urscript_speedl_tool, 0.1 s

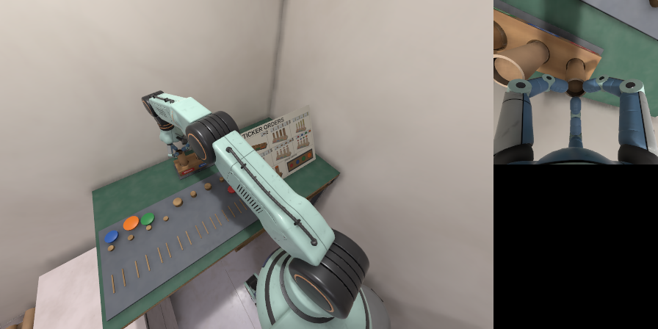R -324 571 547, 0 100 1, -91 0 -41, 25, tips 0 -21 132, 18 10 132, -17 10 132. Base. Camera 700, 0 77 63, 100 0 0

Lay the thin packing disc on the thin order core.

speedl(in_tool([0.000, 0.000, 0.000, 0.00, 0.00, 0.00]), a=5)
rq_move(191)
set_thumb([0.000, 0.000, 0.000])
set_index([0.000, 0.000, 0.000])
set_middle([0.000, 0.000, 0.000])
set_base([0.000, 0.000, 0.00])
